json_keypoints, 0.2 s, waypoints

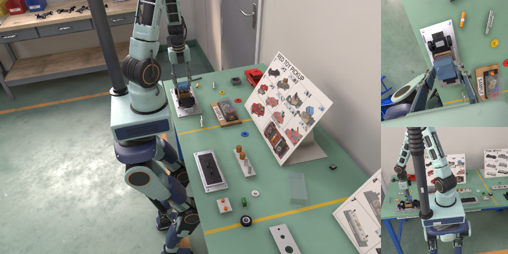R 205 288 109, 0 -1 -100, 100 0 0, 53. Base. Camera 60 -948 835, 10 77 -63, 98 -20 -9
{"arm": {"points": [204.9, 289.0, 229.0, 168.1, 288.2, 109.1, 241.2, 288.3, 109.0]}, "base": [0.0, 0.0, 0.000]}

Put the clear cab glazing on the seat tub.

{"arm": {"points": [204.4, 287.8, 226.0, 172.4, 287.3, 106.0, 236.2, 287.3, 106.0]}, "base": [0.0, 0.5, 0.000]}
